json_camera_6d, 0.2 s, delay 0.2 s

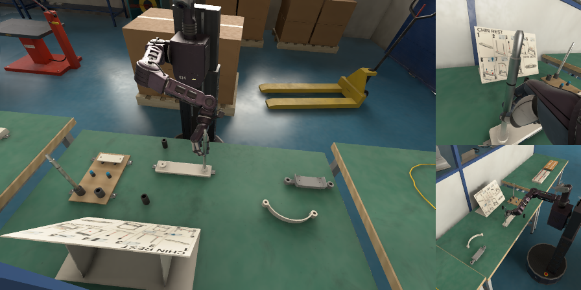R -51 31 796, 31 89 34, -75 45 -49, 7, tips 12 32 105, 19 51 104, 2 52 104, -8 33 56, -18 33 50. Base. Camera 741, 6 -68 -73
{"arm": {"position": [-0.051, 0.031, 0.796], "rotation": [0.586, 0.106, -0.803, -0.749, 0.448, -0.488], "gripper": 0.007, "thumb": [0.012, 0.032, 0.105], "index": [0.019, 0.051, 0.104], "middle": [0.002, 0.052, 0.104], "ring": [-0.008, 0.033, 0.056], "little": [-0.018, 0.033, 0.050]}, "base": [0.000, 0.000, 0.000]}

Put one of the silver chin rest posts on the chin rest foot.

{"arm": {"position": [-0.052, 0.032, 0.796], "rotation": [0.588, 0.106, -0.802, -0.748, 0.449, -0.489], "gripper": 0.021, "thumb": [0.012, 0.021, 0.104], "index": [0.019, 0.060, 0.105], "middle": [0.003, 0.060, 0.104], "ring": [-0.008, 0.034, 0.056], "little": [-0.018, 0.033, 0.050]}, "base": [0.000, 0.000, 0.000]}
